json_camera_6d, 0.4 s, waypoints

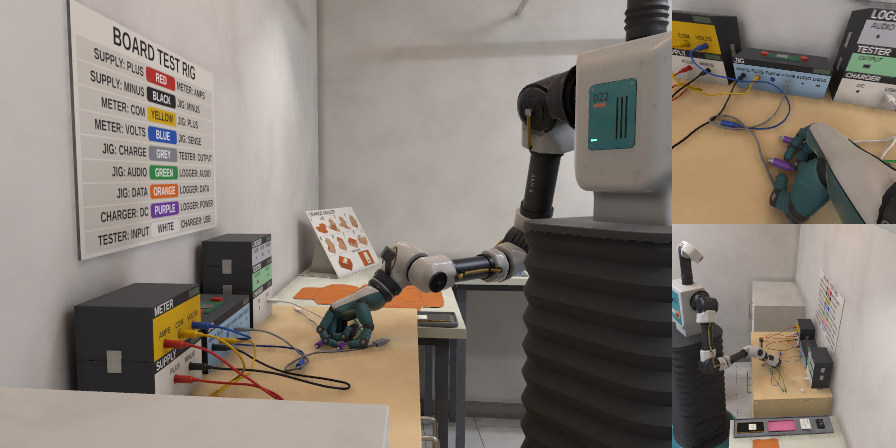R 13 244 1089, -14 90 -42, -96 -2 28, 10, tips 18 29 106, 18 65 108, 6 43 74, -10 41 66, -22 39 59. Base. Camera 1198, -1 -100 -8
{"arm": {"position": [0.013, 0.244, 1.089], "rotation": [-0.241, -0.445, -0.863, -0.960, -0.021, 0.279], "gripper": 0.010, "thumb": [0.018, 0.029, 0.106], "index": [0.018, 0.065, 0.108], "middle": [0.006, 0.043, 0.074], "ring": [-0.010, 0.041, 0.066], "little": [-0.022, 0.039, 0.059]}, "base": [0.000, 0.000, 0.000]}

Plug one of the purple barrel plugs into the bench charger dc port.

{"arm": {"position": [0.014, 0.248, 1.090], "rotation": [-0.243, -0.443, -0.863, -0.960, -0.019, 0.280], "gripper": 0.010, "thumb": [0.017, 0.029, 0.107], "index": [0.018, 0.065, 0.108], "middle": [0.006, 0.043, 0.074], "ring": [-0.010, 0.041, 0.066], "little": [-0.021, 0.038, 0.060]}, "base": [0.000, 0.000, 0.000]}
